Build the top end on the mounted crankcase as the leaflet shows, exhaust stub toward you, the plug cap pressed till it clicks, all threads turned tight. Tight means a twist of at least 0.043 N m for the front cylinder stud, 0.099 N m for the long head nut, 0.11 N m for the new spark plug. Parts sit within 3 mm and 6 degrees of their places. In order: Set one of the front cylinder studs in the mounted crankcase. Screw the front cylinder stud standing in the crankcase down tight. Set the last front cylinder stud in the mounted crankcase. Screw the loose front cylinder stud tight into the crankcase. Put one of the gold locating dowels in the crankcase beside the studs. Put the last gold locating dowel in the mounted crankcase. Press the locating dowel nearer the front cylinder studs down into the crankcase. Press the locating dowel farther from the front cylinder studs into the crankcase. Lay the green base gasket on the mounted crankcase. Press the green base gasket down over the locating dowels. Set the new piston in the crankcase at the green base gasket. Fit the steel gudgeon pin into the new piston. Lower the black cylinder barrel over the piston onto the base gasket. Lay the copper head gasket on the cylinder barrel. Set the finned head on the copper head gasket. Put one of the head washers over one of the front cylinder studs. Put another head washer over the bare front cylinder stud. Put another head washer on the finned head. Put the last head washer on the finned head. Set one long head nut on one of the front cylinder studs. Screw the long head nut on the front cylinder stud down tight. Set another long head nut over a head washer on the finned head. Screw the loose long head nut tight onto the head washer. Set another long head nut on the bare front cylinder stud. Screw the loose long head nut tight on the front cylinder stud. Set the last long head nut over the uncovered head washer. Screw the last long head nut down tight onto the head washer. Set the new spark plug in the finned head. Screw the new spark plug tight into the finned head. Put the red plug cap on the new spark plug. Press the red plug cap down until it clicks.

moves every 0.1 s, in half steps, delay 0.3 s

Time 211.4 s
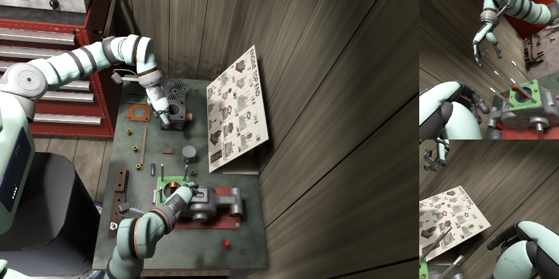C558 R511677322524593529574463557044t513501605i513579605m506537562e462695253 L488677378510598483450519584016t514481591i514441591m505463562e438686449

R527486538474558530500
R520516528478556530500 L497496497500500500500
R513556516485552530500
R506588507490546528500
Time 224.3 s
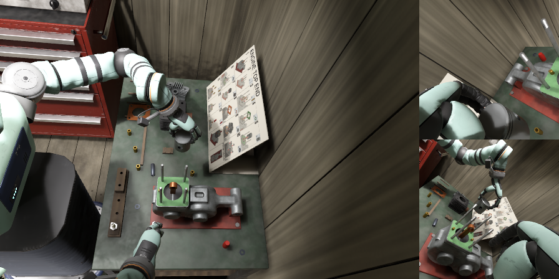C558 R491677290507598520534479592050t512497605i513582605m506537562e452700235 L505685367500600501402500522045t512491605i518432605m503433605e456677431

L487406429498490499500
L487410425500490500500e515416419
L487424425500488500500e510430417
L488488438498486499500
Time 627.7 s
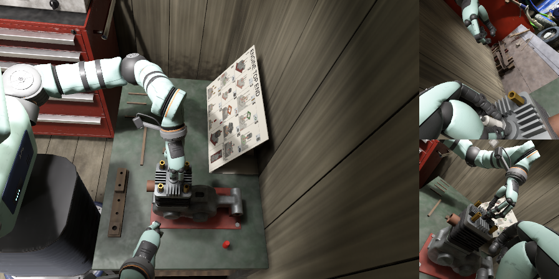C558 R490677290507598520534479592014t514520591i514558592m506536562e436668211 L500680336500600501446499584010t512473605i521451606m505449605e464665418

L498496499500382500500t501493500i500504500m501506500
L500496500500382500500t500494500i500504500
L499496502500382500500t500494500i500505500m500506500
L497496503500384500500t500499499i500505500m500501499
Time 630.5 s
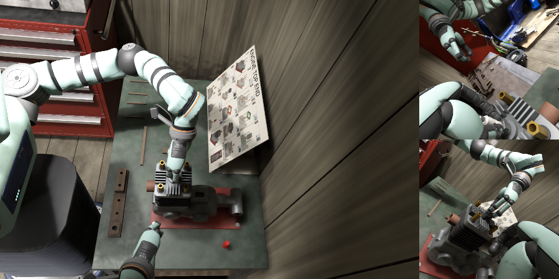C558 R491677289507598520534479592014t514520591i514558592m506536562e436668211 L500679336499600500524500597004t513469604i520453605m505451605e465660410

L496496500501520498500t499494498i499502499m500503498e511556448
L497498501500452500500t500499500i500499500m501500500e505564509
L497498503502400501500t501500500i501498500m500499500
L497496503500384500500t501501500i501497501m500498501e486528572
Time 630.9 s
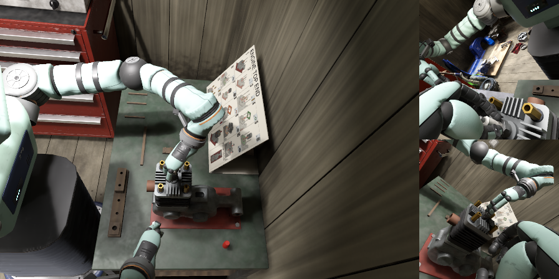C558 R490677290507598520534479592014t514520591i514558592m506536562e436668211 L500679336500600500559500581004t512470604i519455604m505452605e468665399

L497496501498382499500t501502500m500498500
L499498502498382499500t500503500i500497501m500498500
L497498501498384499500t500503500i500497500m500497500e488460532
L498496499498384499500m500498500
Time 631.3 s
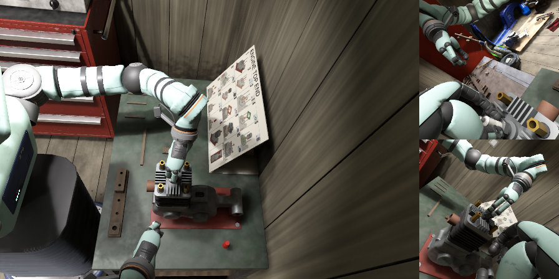C558 R490676290507598520534479592014t514520591i514558592m506536562e436668210 L500679336500600501492499600007t512471604i520452605m505449605e465671413

L498496499498382499500
L497496501500382500500t500501500i500498500
L497496501500384500500t501495500i500504500m500505500
L498496499498384499500t501496500
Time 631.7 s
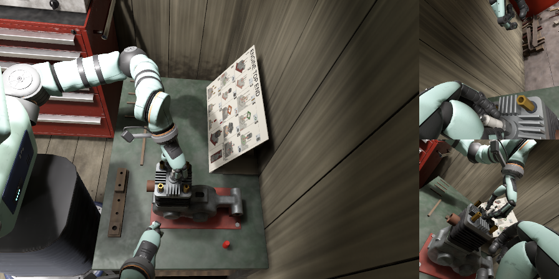C558 R490677290507598520534479592014t514520591i514558592m506536562e436668211 L500679336500600501417499556013t512474604i520449605m505447605e463657417

L497496501498382499500t501496500m500505500
L497496501500382500500t500501500i499505500m500505500
L496498500502382501500i499500500m500505500e448414369
L497498503502382501500m500505500e439434354
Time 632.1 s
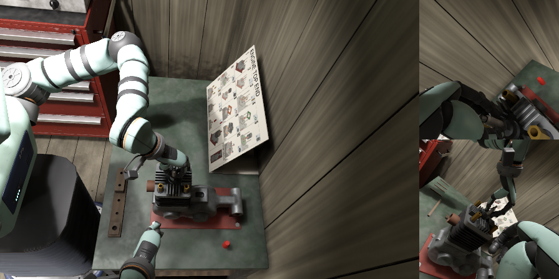C558 R490677289507598520534479592014t514520591i514558592m506536562e436668211 L500680336500600500404500472008t512471604i521452605m505450605e459634400

L497494503501428498500t501497499i499502499m500501499e452464399
L497494501499522497500t501490498i499505499m500501499
L498498504498590499500t502486496i499508498m499505496
L498498504497614501500
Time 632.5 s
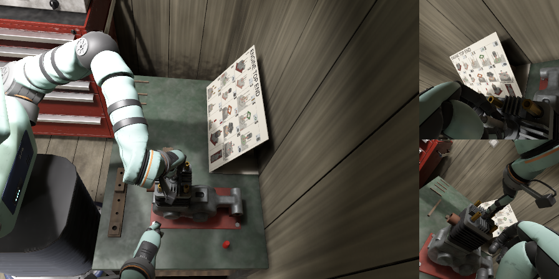C558 R490677289507598520534479592014t514520591i514558592m506536562e436668211 L500679336499600501458500409007t512473605i520452605m506455606e448620374

L497498501499618502500t500487495
L497498501500620500500i498507497m500504498e540578624
L497498501498618499500
L497498501497618501500t498489496i498508497
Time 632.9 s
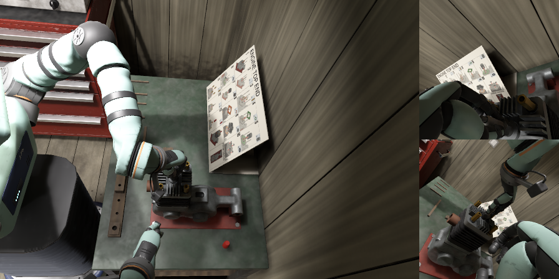C558 R490676290507598520534479592014t514520591i514558592m506536562e436668211 L500679336499600500412500452003t514470604i520453606m505455604e453623397

L497498501499618502500
L496498500500618500500
L496496500498616499500
L495496502497616501500
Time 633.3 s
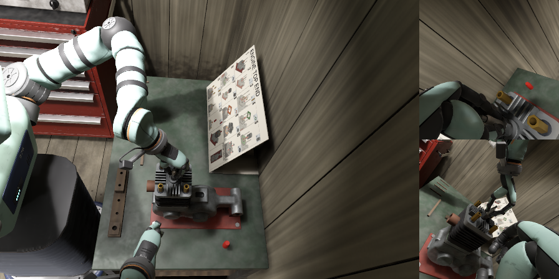C558 R491677290507598520534479592014t514520591i514558592m506536562e436668211 L500679336499600501408499538003t515469604i520453606m505455604e458643418

L495498502500618500500
L496498500500618500500
L495496502500604500500t497489496i497510496
L493496501498578499500
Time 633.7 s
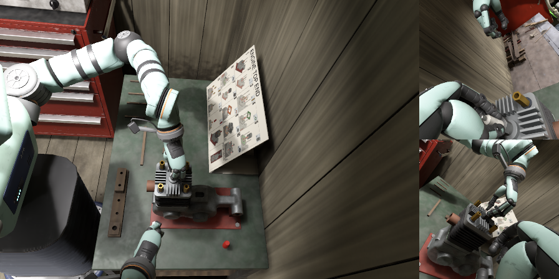C558 R491677290507598520534479592014t514520591i514558592m506536562e436668210 L500679336500600501471499596003t514469604i521453606m505454605e462658419

L493496501501560498500
L494496504501552498500m500503499
L492496503503546499500t499490497i499508497e511526433
L494498504503494499500t500496499i500503499m500501500e508558471
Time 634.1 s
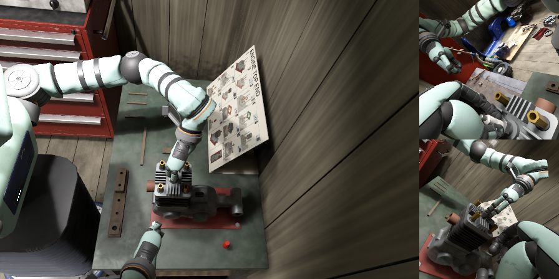C558 R491677289507598520534479592014t514520591i514558592m506536562e436668210 L500679336499600499539501592003t513469604i520453606m505455605e466661406

L495498502503426499500t501500500i500499500m500500499e498556536
L496498505503390499500t501500500i500497501m500499500
L498498506500382500500t502501499i500496500m500499499
L499498502500380500500t501502499i500496500m500499499e483494560
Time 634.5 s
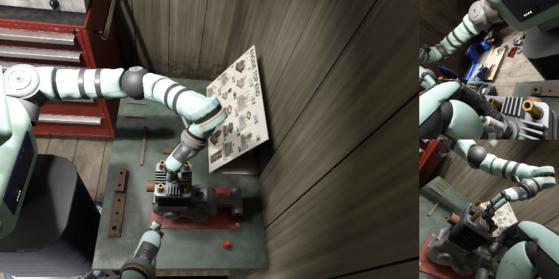C558 R491677289507598520534479592014t514520591i514558592m506536562e436668211 L500679336500600500547500588004t512471604i520454605m505454605e467669404

L497498501500380500500t501505500i499495500m500497499
L497496501499382497500t500504501i500494500m500495500
L497496501499382497500i500496500m501494500e494432499
L497496501500384500500m501497500
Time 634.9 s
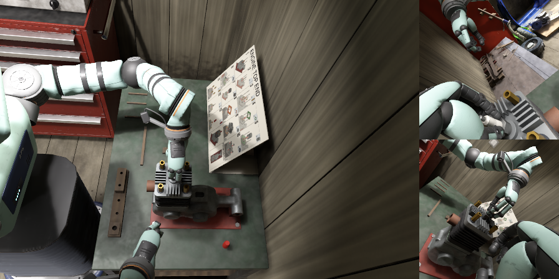C558 R490676290507598520534479592014t514520591i514558592m506536562e435668210 L500680336499600501462499593009t513472604i520450606m504451605e464667417

L500498500500384500500t500498500i500503500m501501500
L500496500499382497500t500494500i500506500m500504501
L498494499501382498500
L497494501500382500500t500495500i500506500m500505500
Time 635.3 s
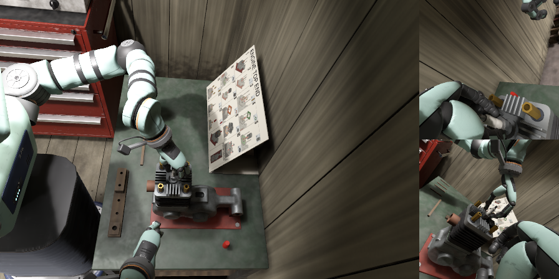C558 R490677290507598520534479592014t514520591i514558592m506536562e436668211 L500680336499600501404499529017t513475605i520445606m505445605e462649413

L497496503500382500500t500499500i500506500
L497498503503382499500i500507500m500500499e446424363
L498498504503390499500t501494498i499503498m500502499e436442355
L499494502499464497500t502488496i498504497m500504498
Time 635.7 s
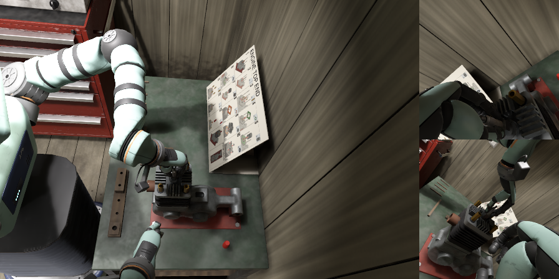C558 R490677289507598520534479592014t514520591i514558592m506536562e436668211 L500680336499600500418499443008t512471605i520452606m505450606e456628391

L497494501499556497500t503483494i498505497m500506498e502490546
L497498507500604500500t502486495
L497496507500618500500
L498496504498620499500
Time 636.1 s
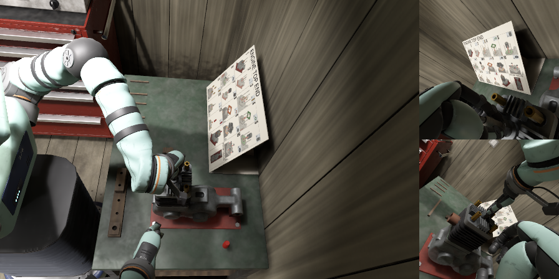C558 R490677289507598520534479592014t514520591i514558592m506536562e436668211 L500680336500600500451500413004t512469604i520454605m506451605e448619380

L498496504497618501500t498487495
L497496503500618500500
L497498503500618500500
L497496503498618499500
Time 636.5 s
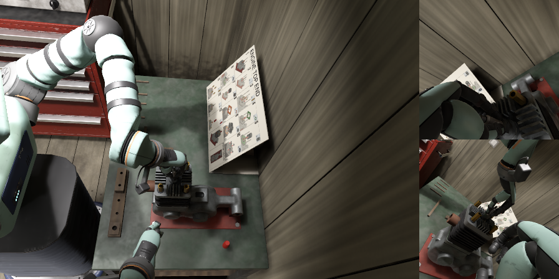C558 R490676290507598520534479592014t514520591i514558592m506536562e436668211 L500680336500600500402500481003t515469604i520453606m506452605e455629406

L498496504498618499500t497488496m499506497
L498496504498618499500
L499496502500618500500
L499496502499616502500e534568451
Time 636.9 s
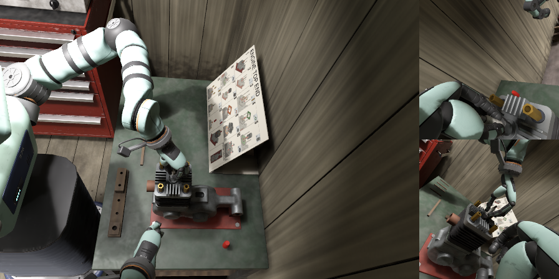C558 R491677290507598520534479592014t514520591i514558592m506536562e436668210 L500680336500600501423499564003t514468604i520453606m506452605e458647421

L499496502499616502500
L497498501497596501500
L496496500498570499500
L496496500500556500500
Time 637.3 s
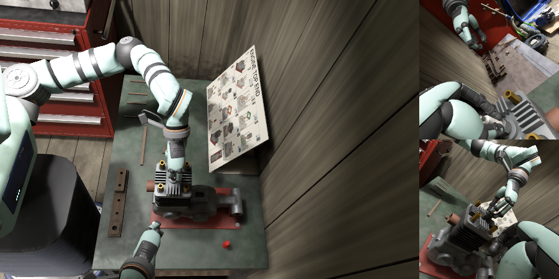C558 R490677290507598520534479592014t514520591i514558592m506536562e436668211 L500680337500600501501499600003t514468604i520453606m504452605e465661413

L496496500502554501500e507504438
L496496500500544500500e512528431
L496496500500524500500e505534452
Lt497488496
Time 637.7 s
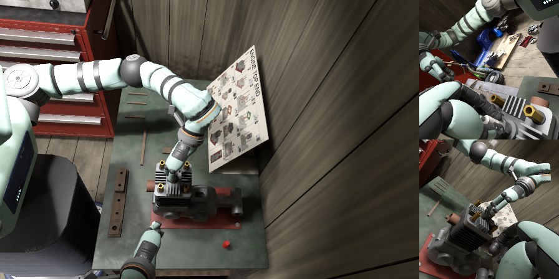C558 R491677290507598520534479592014t514520591i514558592m506536562e436668210 L500680336500600500552500586003t514468604i520454605m504452605e467661402

hold
hold
L495496502503450499500t498493497i499503498m500503498
L495496502502402501500t500499500i500501500m500501500
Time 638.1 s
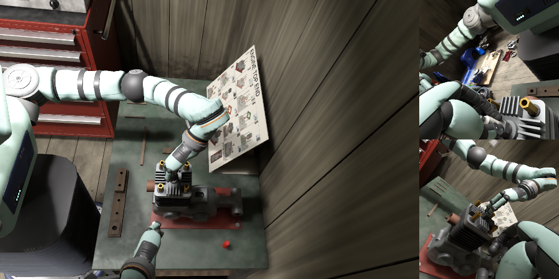C558 R490677290507598520534479592014t514520591i514558592m506536562e436668210 L500680336500600500565501576003t513469605i520454605m504452605e468665396

L497496503498386499500t501500500i500498500m500499500
L499496502498384499500t502501500i500497501m500499500
L499498502498382499500t502502499i500497500m500498499e484490558
L497498501500382500500t501503500i500497500m500498500
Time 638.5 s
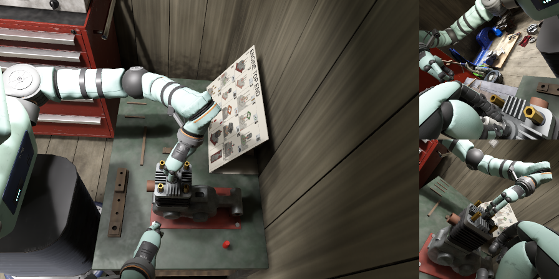C558 R490677290507598520534479592014t514520591i514558592m506536562e435668210 L500680336500600501522499597004t512470605i520455605m504451605e466670409

L498498499500384500500t500505500i500493500m500494500
L500496500498384499500i500493499e493432495
L497496501498384499500i500496500m501498500
L497496501498384499500t499495500i500504500m501503500
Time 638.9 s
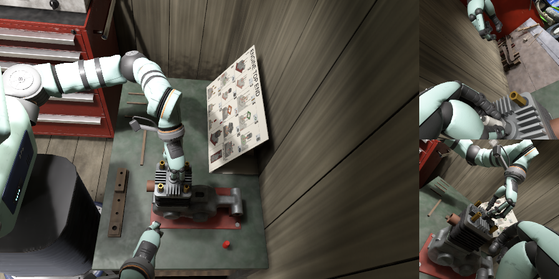C558 R490677290507598520534479592014t514520591i514558592m506536562e436668210 L500680336500600501438499579010t514472604i520451605m505449605e463662418

L497496501500382500500t499494500i500503501
L497496501500382500500t500494500i500505500m500504500
L499494502500382500500t500494500i500506500m500505500
L497496501502382501500t500499500i500506500
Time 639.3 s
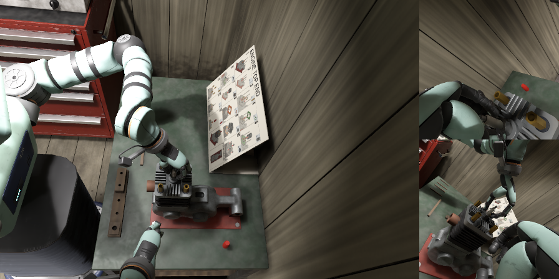C558 R490677290507598520534479592014t514520591i514558592m506536562e436668211 L500680336499600500400499502014t513473605i520448605m505447605e461642408

L497498501502382501500t501499499i500506500m500505500e443426355
L499496502501398498500i499501499m500505500e439446365
L499492502499482497500m500505500
L498494504498570499500t501495499i499504499m500501500
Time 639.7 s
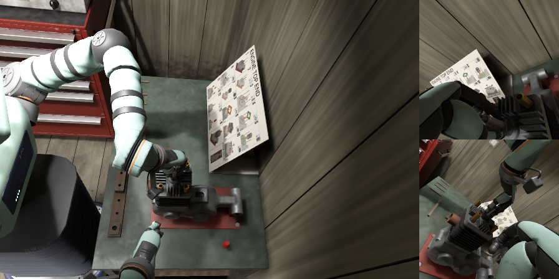C558 R490677289507598520534479592014t514520591i514558592m506536562e436668211 L500680336499600500436499424006t511471605i521453606m505452605e452622381

L498498506500610500500t501490498i499507499m499504497
L497498503500618500500t500485495i498510497m499505496
L497498501500618500500t500483495
L497498501498618499500i497510496m500504498
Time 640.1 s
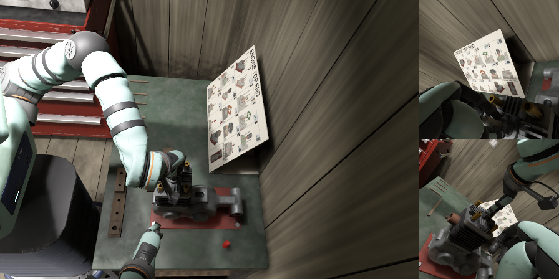C558 R490677289507598520534479592014t514520591i514558592m506536562e436668211 L500680336500600500431500427005t513472605i520453606m505454606e450620388

L497496501497618501500
L497496501499618502500t500486495
L497498501500616500500t499486495
L497498501498616499500
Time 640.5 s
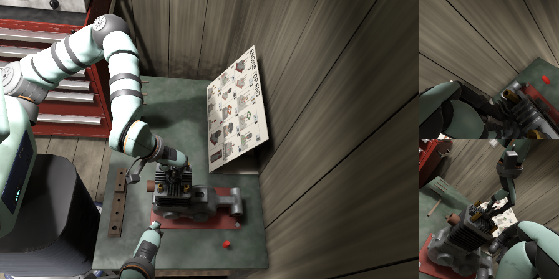C558 R490677290507598520534479592014t514520591i514558592m506536562e436668211 L500680336500600500400500508002t513469605i521454606m505455604e456635413

L497496501498616499500
L497496503500618500500e531580474
L495498502500618500500
L496498500500614500500
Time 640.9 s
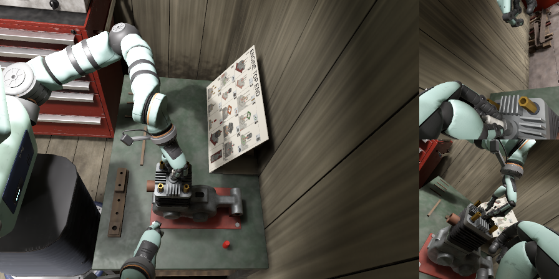C558 R491677290507598520534479592014t514520591i514558592m506536562e435668210 L500680336500600500443499582002t512469605i521453606m505454605e460653422

L495496502498590499500
L495496502499566497500
L495496502501554498500
L493496501503552499500e511506435
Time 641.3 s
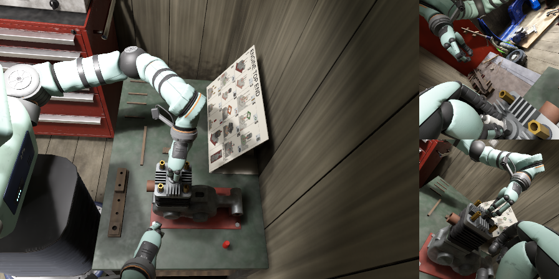C558 R491677289507598520534479592014t514520591i514558592m506536562e436668210 L500680336499600500524500597002t512469605i520453606m505454605e466662410

L495496502503514499500t500493498i499505499m500503499e507542459
L495498502503444499500t501500500i500499500m500501500e500556520
L494498504503396499500t501500500i500498500m500499500
L496498505503384499500t502501500i500497500m500498500
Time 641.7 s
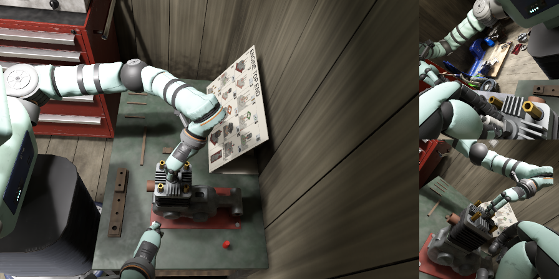C558 R491677289507598520534479592014t514520591i514558592m506536562e436668210 L500680336499600499559501580002t511470605i520455606m505454605e468665400

L498498504500382500500t502501500i500496500m500498499e484500563
L499498502498382499500t501503500i500496500m500499499
L498496499499380497500t501505499i499492499m500494499
L497496501500382500500i499494499
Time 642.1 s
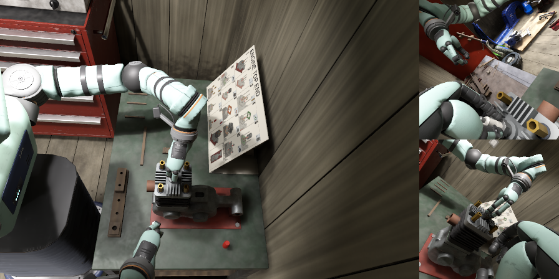C558 R490676290507598520534479592014t514520591i514558592m506536562e435668210 L500680336500600501490499600007t511471605i520452606m505450606e465670414

L497496501498384499500i500496499m500496500e495422481
L498496499498384499500t500501500i500499500
L498496499500382500500t500495500i500505500m500504500
L497496501500382500500t500495500i500504500
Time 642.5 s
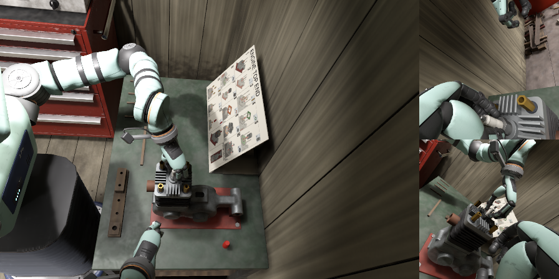C558 R490677290507598520534479592014t514520591i514558592m506536562e436668211 L500680336499600501416499554017t512475604i520445605m505445605e462655417

L497496501501384498500i500505500m500504500
L497496501503384499500t500496500i500505500m500504500
L497498503502382501500t500501500i500505500m501504500e451422366
L498498504502382501500i500506500m501504500e437438353
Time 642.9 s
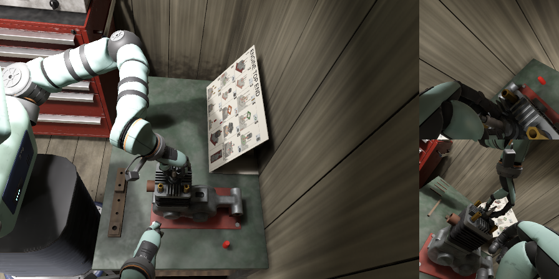C558 R490677289507598520534479592014t514520591i514558592m506536562e436668211 L500680336499600499405499469011t512472604i520449605m505448605e459633399

L499492502501436498500i500501500m500504501e454464406
L499494502499530497500i500499500m500504501
L498498506498596499500t501496499i499503499m500502499
L496498505498616499500t501491498i499506498m500504497
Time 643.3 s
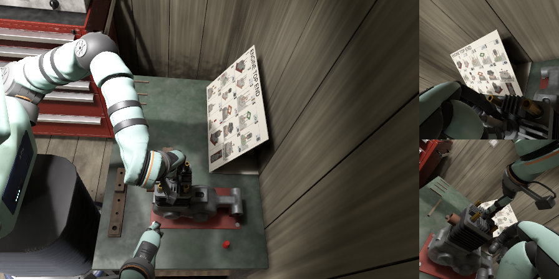C558 R490677289507598520534479592014t514520591i514558592m506536562e436668211 L500680336499600500460500409008t512473604i520453606m506452605e448620374

L497498501498618499500t501486496i498509497m499504496
L498496499500618500500
L496496500500618500500t500487496i498509497
L497496501498616499500m500504499
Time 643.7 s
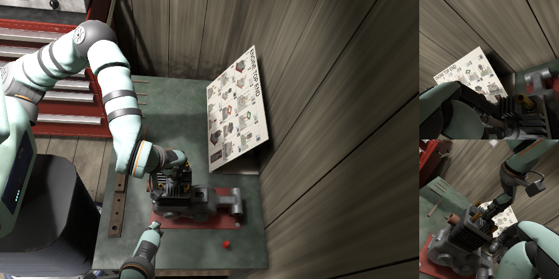C558 R490676290507598520534479592014t514520591i514558592m506536562e436668211 L500680336499600500411500454005t513471604i520453606m506455605e453623398

L497496501498616499500i498510497
L497496501500616500500
L497498501500618500500
L497498501500618500500e528586490
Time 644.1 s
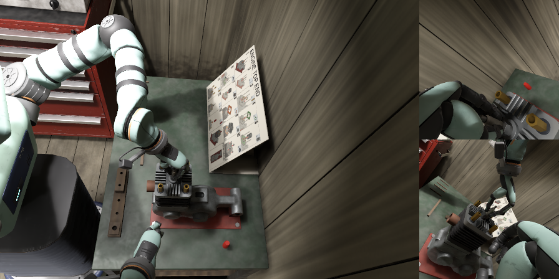C558 R491677290507598520534479592014t514520591i514558592m506536562e436668210 L500680336500600500408500540003t513470604i521454606m505455604e457641419

L495498502500618500500
L495498502500616500500
L495498502500604500500
L495496502499578497500
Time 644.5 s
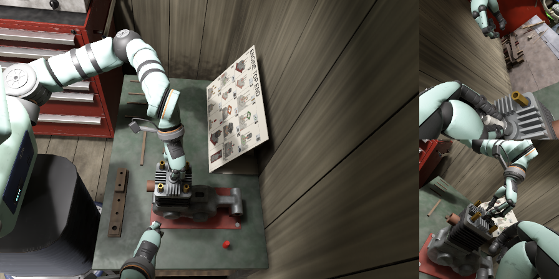C558 R491677290507598520534479592014t514520591i514558592m506536562e435668210 L500680336499600500473499596003t513469604i521454606m505454605e462658418

L495496502501560498500
L494496504501556498500e512502438
L494496504501548498500e513530429
L494496504503526499500
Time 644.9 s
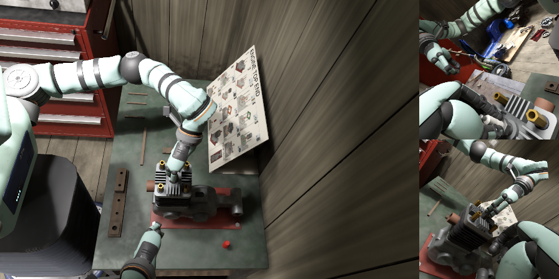C558 R491677289507598520534479592014t514520591i514558592m506536562e435668210 L500680336500600499541501591002t512469604i521454606m505454605e466661405

Le503512477
L496496505t502490496i497509496m500503498
L496496505500498500500t502488496m500504498
hold
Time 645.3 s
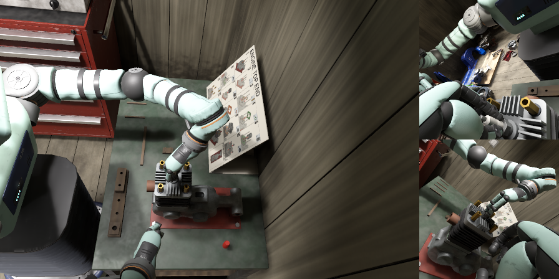C558 R491677289507598520534479592014t514520591i514558592m506536562e436668211 L500680336500600500565500576002t512470604i521454606m505454605e468665396

L496496505502484501500t501492498i498506498m500503499
L494496504503440499500t500498500i500502500m500501500
L494494504503398499500t500501500i500499500m500499500
L496494505500382500500t501501500i500498500m500498500
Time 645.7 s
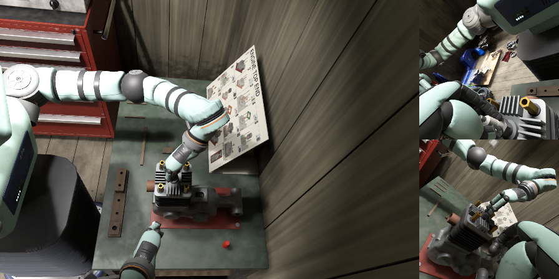C558 R490677289507598520534479592014t514520591i514558592m506536562e436668211 L500680336500600499564501577003t512470604i520454606m505454605e468666397

L498496504498382499500t502502500i500497500m500499500
L499496502499382497500t501503500i500497500m500499499e483484556
L498496499498380499500t501505500i500492499m500496499
L498496499498380499500t501503500i500492499m500495499
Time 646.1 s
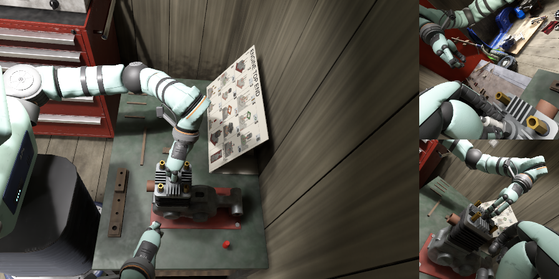C558 R490676290507598520534479592014t514520591i514558592m506536562e436668211 L500680336499600501497499600007t511471604i520453606m505450606e465669414

L497496501498384499500i499493499
L497496501498384499500i500498500e494414463
L496496498498384499500t500495500i500505500m501504500
L498496499501382498500i500504500
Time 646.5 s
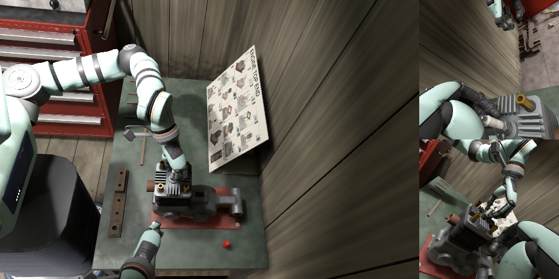C558 R490677290507598520534479592014t514520591i514558592m506536562e436668211 L500680336499600501420499560016t512475604i521446605m505447605e462656418

L497496501501382498500t500495500i500505500m500505500
L497496501500384500500t500495500i500505500m500505500
L497498501502384501500t501500500i500505500m500505500e456422374
L497498503502382501500i500505500m500505500e441432355
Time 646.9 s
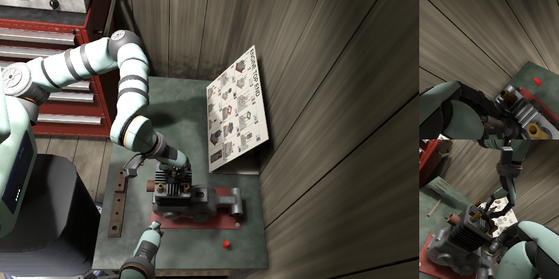C558 R490677290507598520534479592014t514520591i514558592m506536562e436668211 L500680336499600500403499475011t512472605i520448605m506449605e459634401

L499494502501410498500i500506500m500505500e445458380
L499492502499502497500t501495499i499502499m500501499
L498496504498582499500t501490497i499503498m500503497
L498498506498614499500t501486496i498505497m499506496
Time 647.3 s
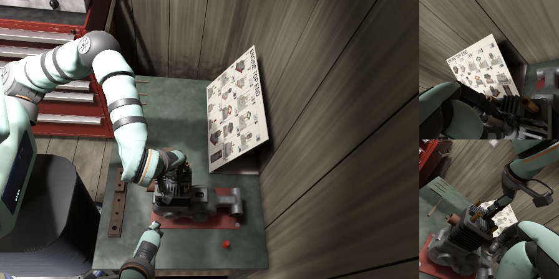C558 R490677289507598520534479592014t514520591i514558592m506536562e436668211 L500680336499600500456500410007t512472605i521452606m505454606e448620374

L497496503498618499500t501485495i498506497
L497496501500620500500
L497496501500620500500t499486495
L497496503498618499500i499507497
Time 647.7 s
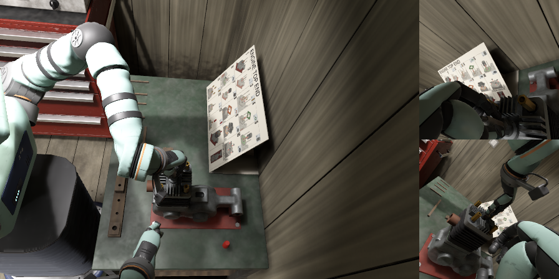C558 R490677290507598520534479592014t514520591i514558592m506536562e436668211 L500680336499600500415499448004t514470605i520453605m505455605e452622396

L497496503498618499500
L497496501498618499500t498488496
L497496501498618499500
L497496501498616499500e525588502
